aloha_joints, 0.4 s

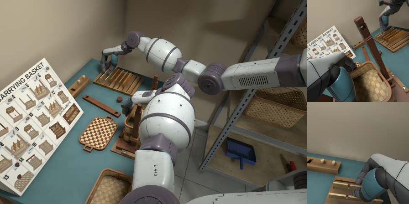R joints 56 19 7 50 29 -59 -1, 915 -443 50, 8 33 -94, 97 -25 -1, 1, tips 22 43 153, 24 75 155, 9 54 93. L joints 83 20 -94 108 31 -84 90, 609 -129 130, 1 -2 -100, -100 5 -1, 119, tips 23 24 147, 30 -117 154, 6 -115 154. Torso joints 542. Base. Camera 487 456 795, 10 -71 -69, -95 -28 15
[1.442, 0.348, -1.633, 1.893, 0.540, -1.474, 1.577, 1.00, 0.023, 0.024, 0.147, 0.030, -0.117, 0.154, 0.006, -0.115, 0.154, 0.975, 0.327, 0.124, 0.869, 0.505, -1.036, -0.011, 0.01, 0.022, 0.043, 0.153, 0.024, 0.075, 0.155, 0.009, 0.054, 0.093, 0.542, 0.000, 0.000, 0.000]

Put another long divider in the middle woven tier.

[1.442, 0.349, -1.634, 1.894, 0.537, -1.474, 1.578, 1.00, 0.023, 0.025, 0.147, 0.030, -0.118, 0.154, 0.006, -0.116, 0.154, 0.974, 0.327, 0.125, 0.872, 0.506, -1.035, -0.011, 0.00, 0.021, 0.050, 0.153, 0.025, 0.068, 0.155, 0.009, 0.054, 0.092, 0.542, 0.000, 0.000, 0.000]
